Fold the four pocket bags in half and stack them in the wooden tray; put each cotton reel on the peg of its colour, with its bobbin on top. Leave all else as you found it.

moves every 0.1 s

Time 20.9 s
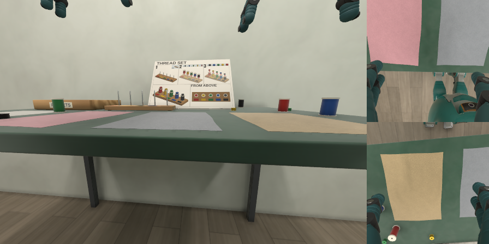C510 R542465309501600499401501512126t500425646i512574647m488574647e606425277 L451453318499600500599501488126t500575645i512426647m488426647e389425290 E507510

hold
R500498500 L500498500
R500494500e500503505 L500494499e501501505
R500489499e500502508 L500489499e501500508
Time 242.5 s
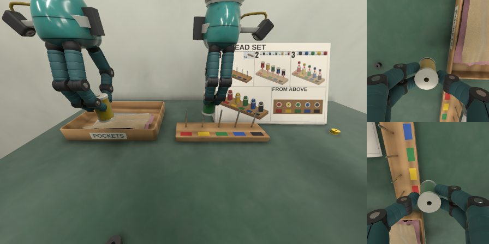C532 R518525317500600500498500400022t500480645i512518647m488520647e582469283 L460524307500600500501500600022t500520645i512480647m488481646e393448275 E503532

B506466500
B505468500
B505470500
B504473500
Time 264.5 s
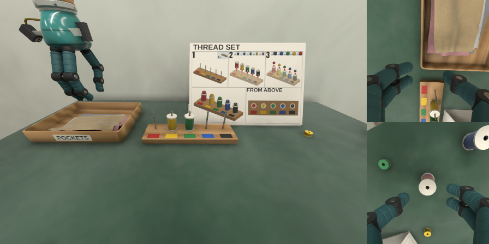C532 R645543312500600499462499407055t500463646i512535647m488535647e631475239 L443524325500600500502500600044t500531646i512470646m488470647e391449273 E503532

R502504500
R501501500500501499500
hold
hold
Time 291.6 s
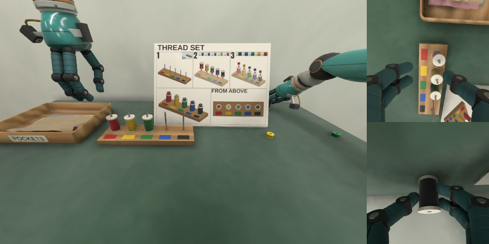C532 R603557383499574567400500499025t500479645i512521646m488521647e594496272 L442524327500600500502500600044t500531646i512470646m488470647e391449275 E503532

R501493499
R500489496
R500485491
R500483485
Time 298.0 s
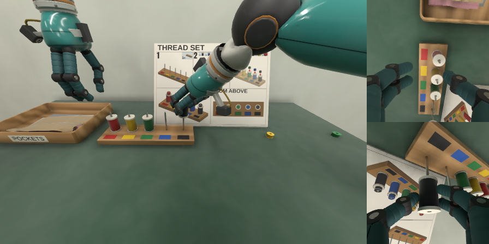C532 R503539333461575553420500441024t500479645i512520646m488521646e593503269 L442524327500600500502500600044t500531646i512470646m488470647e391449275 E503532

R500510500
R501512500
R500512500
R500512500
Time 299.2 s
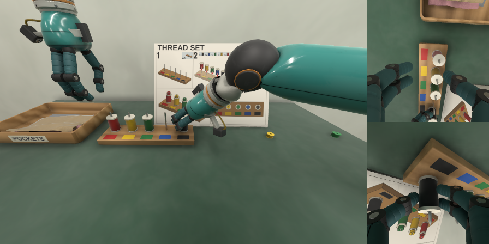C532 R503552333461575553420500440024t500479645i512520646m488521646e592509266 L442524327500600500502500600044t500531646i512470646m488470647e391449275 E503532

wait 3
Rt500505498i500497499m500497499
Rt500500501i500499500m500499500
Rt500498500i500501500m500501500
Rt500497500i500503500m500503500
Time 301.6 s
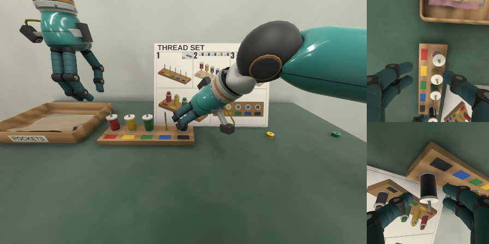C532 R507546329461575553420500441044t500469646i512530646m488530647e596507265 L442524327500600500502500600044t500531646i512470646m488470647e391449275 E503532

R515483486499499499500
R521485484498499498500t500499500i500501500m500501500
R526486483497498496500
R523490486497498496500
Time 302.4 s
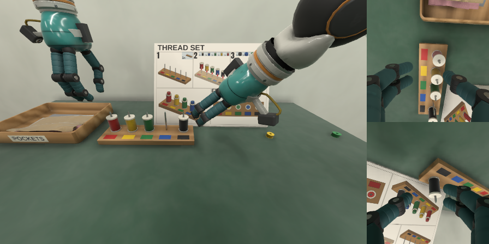C532 R518538320463579549421501439045t500468646i512531646m488531647e607500261 L442524327500600500502500600044t500531646i512470646m488470647e391449275 E503532

R508497496500499499500i500501500m500501500
R521493488498498497500
R532491483497498495500t500499500i500502500
R537491482496497494500i500501500m500501500
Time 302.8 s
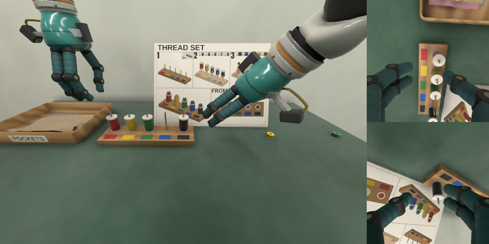C532 R526536316465581547422503437046t500468646i512531646m488531647e614495258 L442524327500600500502500600044t500531646i512470646m488470647e391449275 E503532

R541493483495495493500t500498500i500502500m500501500
R544496484494494492500i500501500
R547498484494493492500i500501500m500502500
R548498484493493491500t500499500i500501500
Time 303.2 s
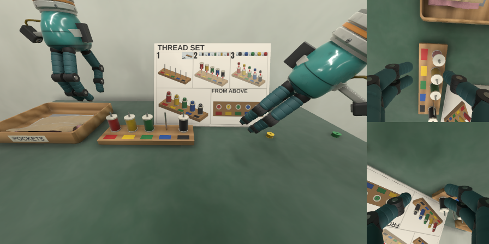C532 R545534308471588537429506430049t500466646i512533646m488532647e626484248 L442524327500600500502500600044t500531646i512470646m488470647e391449275 E503532

R548499485493493491500t500499500
R548499485493493491500i500501500
R548499485493493491500t500498500i500502500m500501500
R548499485494493491500
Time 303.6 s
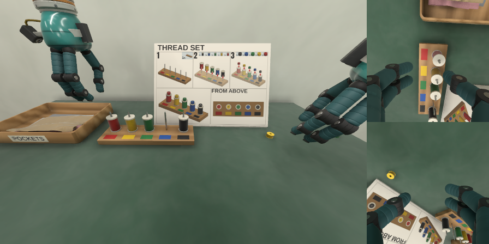C532 R566533301480595525437507422051t500465646i512533646m488533647e633473237 L442524327500600500502500600044t500531646i512470646m488470647e391449275 E503532

R548500485494493491500m500502500
R548502486493493492500
R546504487494493493500m500501500
R545506488494494493500
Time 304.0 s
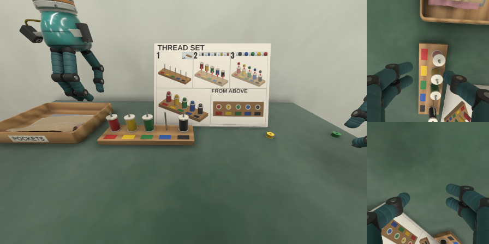C532 R586534294488598515447506416053t500464646i512535646m488535647e637464227 L442524327500600500502500600044t500531646i512470646m488470647e391449275 E503532

R544508489494494494500t500499500i500501500m500501500
R543509489494494495500
R543509489495494494500
R541509490494494494500
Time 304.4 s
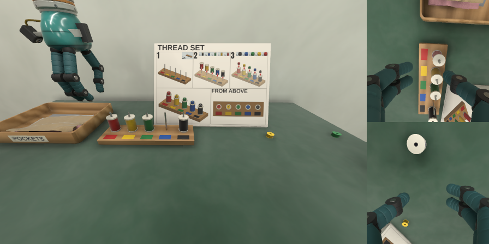C532 R605537289495600505455503411054t500464645i512535646m488535647e638460220 L442524327500600500502500600044t500531646i512470646m488470647e391449275 E503532

R536510492495494495500i500501500
R530512493
R523513495499499498500
R516512497
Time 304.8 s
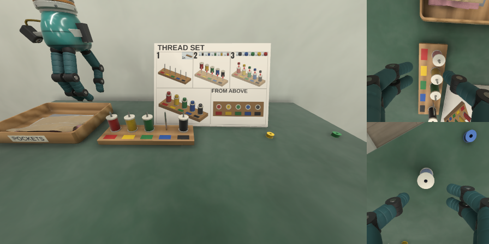C532 R619542285500600500460500408055t500464645i512536646m488536647e638459218 L442524327500600500502500600044t500531646i512470646m488470647e391449275 E503532

R509510499
R504506500
R501502500
hold
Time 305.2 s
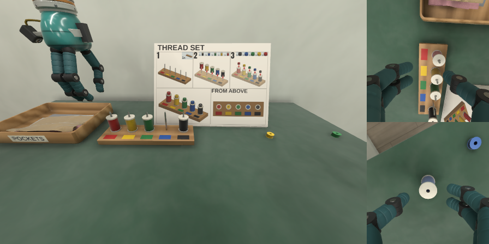C532 R621545285500600500460500408055t500464645i512536646m488536647e638460218 L442524327500600500502500600044t500531646i512470646m488470647e391449275 E503532

hold
R500500500
hold
R500501500
hold
R500504500t500501500i500499500m500499500
R500508501
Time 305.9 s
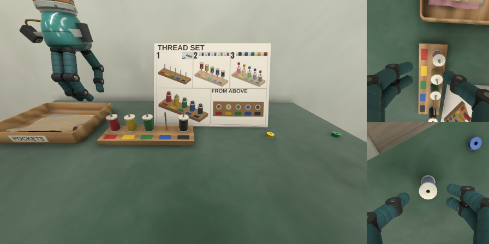C532 R621545285500600500460500408055t500464645i512536646m488536647e638460218 L442524327500600500502500600044t500531646i512470646m488470647e391449275 E503532

R500512501t500502500
R500515501t500506499i500496500m500495499
R500515500t500501500i500499500m500499500
R500513500t500505500i500496500m500496500
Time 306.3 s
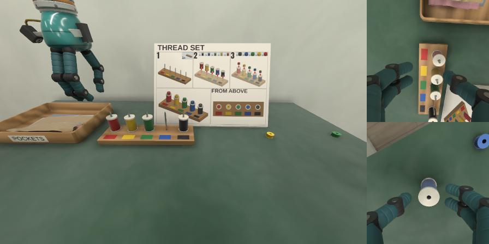C532 R621551285500600500460500408048t500467645i512533646m488533646e639464219 L442524327500600500502500600044t500531646i512470646m488470647e391449275 E503532

R500509500t500501500m500498500
R500505500t500504500i500497500m500497500
R500502500t500499500i500499500m500499500
hold
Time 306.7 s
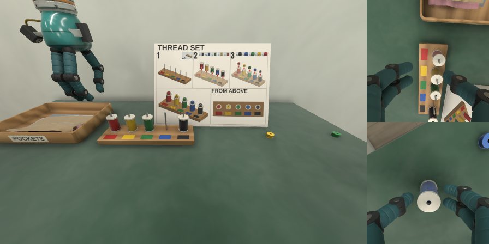C532 R621554285500600500460500408044t500469645i512531646m488531646e639465220 L442524327500600500502500600044t500531646i512470646m488470647e391449275 E503532

Rt500504500i500496500m500496500
Ri500495500
Rm500495500
Rt500505500i500495500m500496500
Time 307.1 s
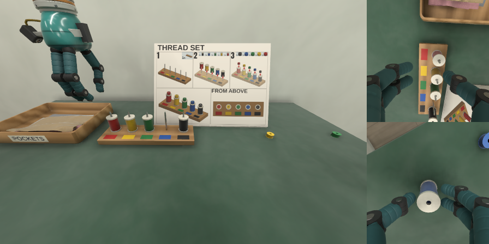C532 R621554285500600500460500408036t500473645i512527646m488526646e639465220 L442524327500600500502500600044t500531646i512470646m488470647e391449275 E503532

Rt500504500i500495500m500496500
Rt500504500m500496500
Rt500504500i500495500m500496500
Rt500504500i500495500m500496500
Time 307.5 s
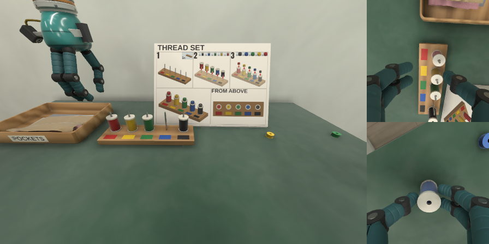C532 R621554285500600500460500408027t500478645i512521646m488522646e639465220 L442524327500600500502500600044t500531646i512470646m488470647e391449275 E503532

Rt500504500m500496500
Rt500499500i500499500m500501500
Rt500505498i500497499m500497499
Rt500510497i500493498m500493498
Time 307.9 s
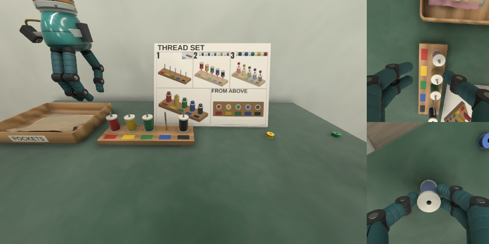C532 R621554285500600500460500408025t500479645i512520647m488522646e639465220 L442524327500600500502500600044t500531646i512470646m488470647e391449275 E503532

Rt500512496i500492497m500491497
Rt500508497i500494498m500493498
Rt500508497i500493498m500492498
hold
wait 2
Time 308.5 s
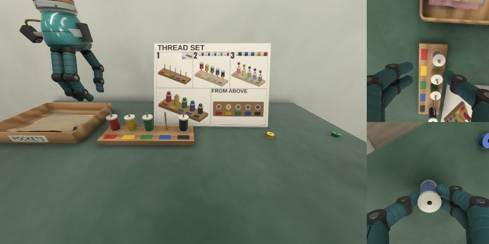C532 R621554285500600500460500408023t500480645i512520646m488521646e639465220 L442524327500600500502500600044t500531646i512470646m488470647e391449275 E503532

R500499500t500509497i500493498
R500497500i500492498m500492498
R500492500t500510497
R499486501
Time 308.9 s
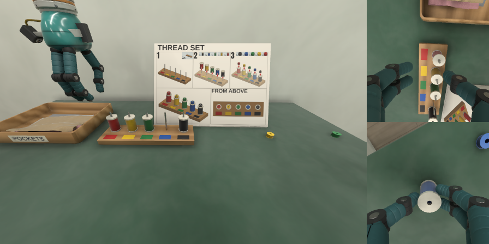C532 R621552285500600500460500408023t500480645i512519646m488521646e639465219 L442524327500600500502500600044t500531646i512470646m488470647e391449275 E503532

R496482502m500491497
R492479503500499500500i500492497
R487478506t500511496i500491497
R481477510500498500500
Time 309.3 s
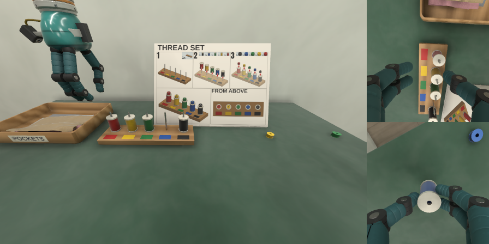C532 R617542288500600500461501408023t500480645i512519646m488521646e638462219 L442524327500600500502500600044t500531646i512470646m488470647e391449275 E503532

R476479511
R472481512500498500500t500512496m500491497
R466484514500496501500m500490497
R461488516499495500500i500491497
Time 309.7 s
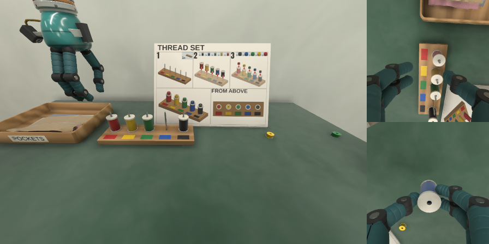C532 R604535293500600500465500406023t500480645i512519646m488521646e637464226 L442524327500600500502500600044t500531646i512470646m488470647e391449275 E503532

R457490517499496500500e489514534
R453492518500496500500
R453493518500495500500
R452493518500495500500
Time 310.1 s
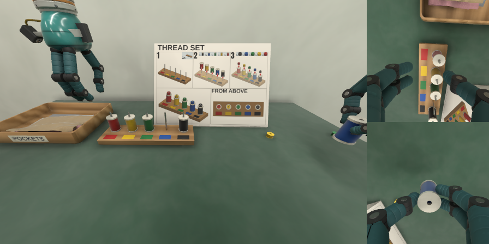C532 R584531301500600500472500404022t500480645i512519646m488521646e631471241 L442524327500600500502500600044t500531646i512470646m488470647e391449275 E503532

R452492519500495500500
R453493519500495500500
R452493519500495501500
R453493518501495501500
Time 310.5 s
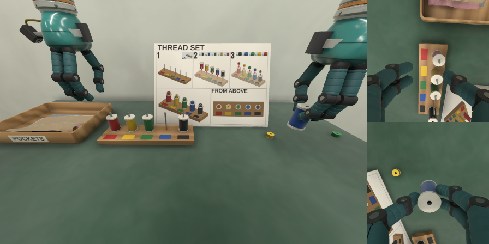C532 R563528310500600500479500402022t500480645i512519646m488521646e620476258 L442524327500600500502500600044t500531646i512470646m488470647e391449275 E503532

R453493518501495500500
R453495518500495500500
R453496517500495500500
R454497517501496500500
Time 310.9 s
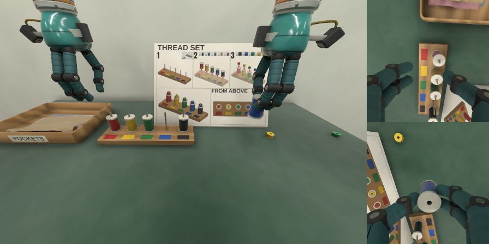C532 R543526317500600500486500401022t500480645i512519646m488521646e604477272 L442524327500600500502500600044t500531646i512470646m488470647e391449275 E503532

R454499517501496500500
R453499517500495500500e457496522
R453499517500495500500e456494519
R454499517501496500500
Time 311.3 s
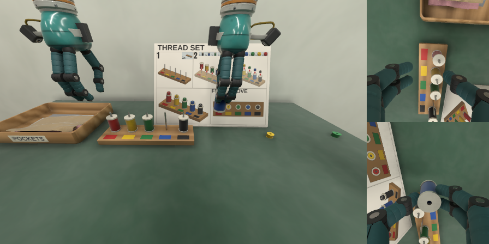C532 R523526325500600499493499400022t500480645i512519646m488521646e586476281 L442524327500600500502500600044t500531646i512470646m488470647e391449275 E503532

R455500516501496500500
R456500515501496501500
R459501512500497501500
R463503510
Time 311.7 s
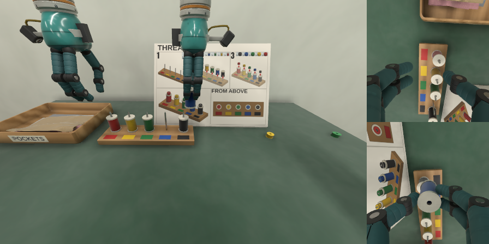C532 R505526331500600499498499400022t500480645i512519646m488521646e566475286 L442524327500600500502500600044t500531646i512470646m488470647e391449275 E503532

R466504508
R468504507500500501500
R473505505
R478506503
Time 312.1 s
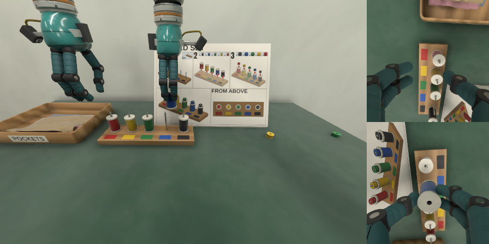C532 R493529334499600499498498400022t500480645i512519646m488521646e550474286 L442524327500600500502500600044t500531646i512470646m488470647e391449275 E503532

R485506502
R490505502
R495503501
R498502500
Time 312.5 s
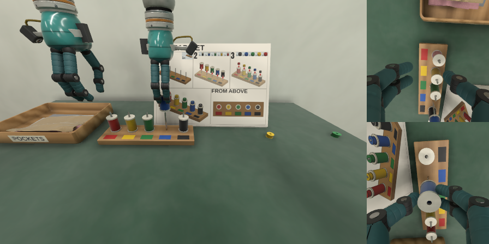C532 R489530334499600499498499400022t500480645i512519646m488521646e545475285 L442524327500600500502500600044t500531646i512470646m488470647e391449275 E503532

hold
hold
R500500500
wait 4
R500501500
R500503500
R500504500
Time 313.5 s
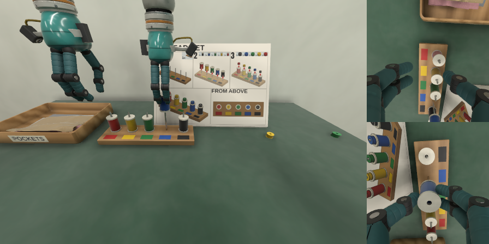C532 R489531334499600499498499400022t500480645i512519646m488521646e545475285 L442524327500600500502500600044t500531646i512470646m488470647e391449275 E503532

R500505500
R500505500
R500505500
R500505500
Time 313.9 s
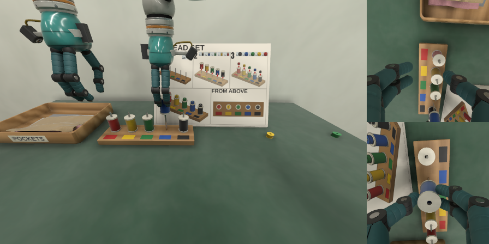C532 R489533334499600499498499400022t500480645i512519646m488521646e544476285 L442524327500600500502500600044t500531646i512470646m488470647e391449275 E503532

R500506500
R500506500
R500507500
R500509500
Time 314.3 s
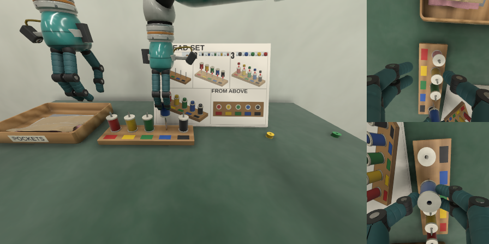C532 R489536334499600499498499400022t500480645i512519646m488521646e544478284 L442524327500600500502500600044t500531646i512470646m488470647e391449275 E503532

R500510500
R500511500
R499512500
R500513500
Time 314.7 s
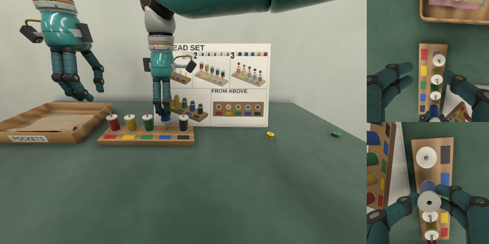C532 R489541334499600499498499400022t500480645i512519646m488521646e544480284 L442524327500600500502500600044t500531646i512470646m488470647e391449275 E503532

R500513500
R500512500
R500512500
R500512500
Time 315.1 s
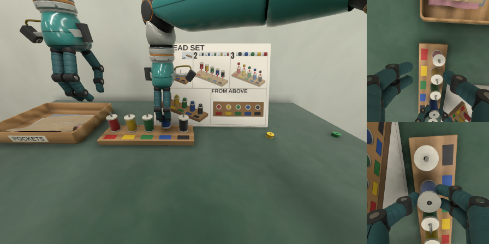C532 R489546334499600499498499400022t500480645i512519646m488521646e543483283 L442524327500600500502500600044t500531646i512470646m488470647e391449275 E503532

R500511500
R500507500
R500503500
R500501500
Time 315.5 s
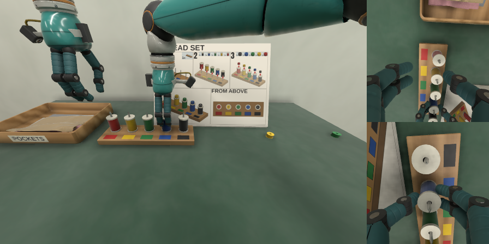C532 R489549334499600499498499400022t500480645i512519646m488521646e542484283 L442524327500600500502500600044t500531646i512470646m488470647e391449275 E503532

hold
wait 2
Rt500506498i500495499m500495499
Rt500501500i500499500m500499500
Rt500498500i500502500m500502500
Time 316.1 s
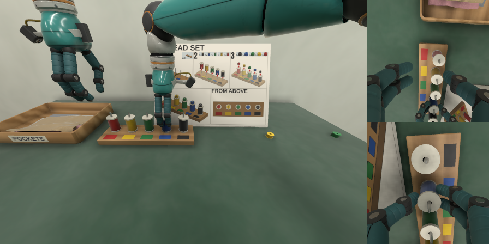C532 R489549334499600499498499400024t500479645i512520647m488521647e542485283 L442524327500600500502500600044t500531646i512470646m488470647e391449275 E503532

Rt500497500i500503500m500503500
Rt500497500i500504500m500504500
Rt500492500i500508500m500508500
Rt500492500i500508500m500506500
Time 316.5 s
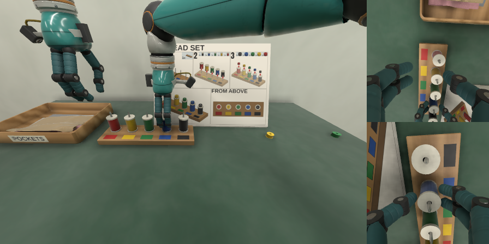C532 R489549334499600499498499400036t500473646i512525647m488527647e542485283 L442524327500600500502500600044t500531646i512470646m488470647e391449275 E503532

hold
hold
hold
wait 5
R500498500
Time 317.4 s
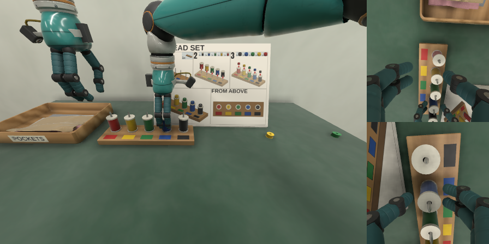C532 R489549334499600499498499400044t500469645i512530647m488530647e542485283 L442524327500600500502500600044t500531646i512470646m488470647e391449275 E503532

R500494500
R500488500
R500483500
R500478500e503486504
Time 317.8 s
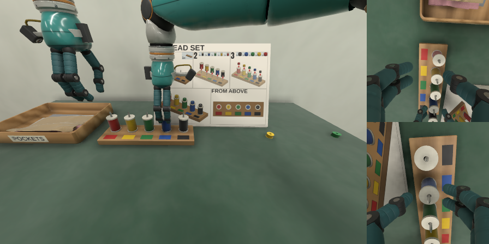C532 R489544334499600499498499400044t500469645i512530647m488530647e543482283 L442524327500600500502500600044t500531646i512470646m488470647e391449275 E503532

R502477499 L500500499
R504477497 L499500498
R510479494500501500500 L498500496
R517481491500502499500 L498500494
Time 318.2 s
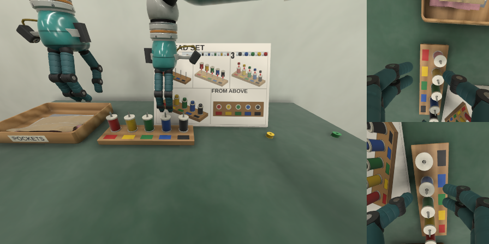C532 R492534332499600500497500400044t500469645i512530647m488530647e548477285 L441524326500600500502500600044t500531646i512470646m488470647e390449274 E503532

R517487490500502499500 L498500494
R509494495
R502499499
hold
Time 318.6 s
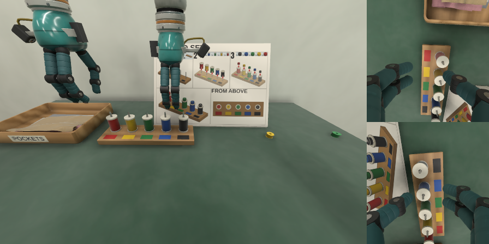C532 R495531331500600500495500400044t500469645i512530647m488530647e554477286 L441524324500600500502500600044t500531646i512470646m488470647e389449273 E503532

hold
hold
R515497492500502500500 L498500493
R530494483500503500500 L495502487
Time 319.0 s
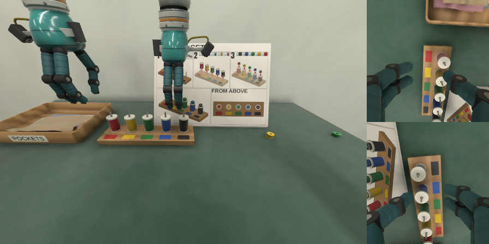C532 R499531328500600500494500400044t500469645i512530647m488530647e557477286 L440524323500600500502500600044t500531646i512470646m488470647e389449272 E503532

R540495479500504500500 L494503483500499500500
R543499477500505500500 L494503481m500501500
R545501476499506500500e551504489 L492504480500499500500
R545501476499506500500e550502486 L492504480500499500500
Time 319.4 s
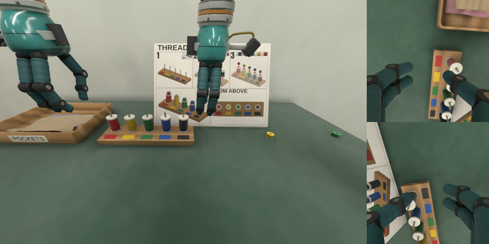C532 R517530318500600501486501401044t500469645i512530647m488530647e579479283 L437526315500600500500500600044t500531646i512470646m488470647e383448268 E503532

R545501476499505500500 L492504479500498500500
R545502476499505500500 L492504479
R545502476499505500500 L492504479499499500500
R545502475499505500500t500501500i500499500m500499500 L493504479499499500500t500499500m500501500
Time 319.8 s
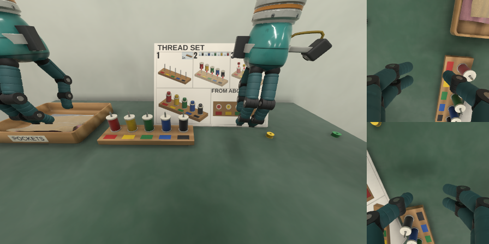C532 R537531308499600501479500402044t500469645i512530647m488530647e600480274 L434527305500600500498500600044t500531646i512470646m488470647e378448262 E503532

R545502476499506499500 L493504479i500501500
R545501476499506499500 L492504480500499500500
R545501476499505500500 L492504480500498500500
R545502476500505500500 L492505479
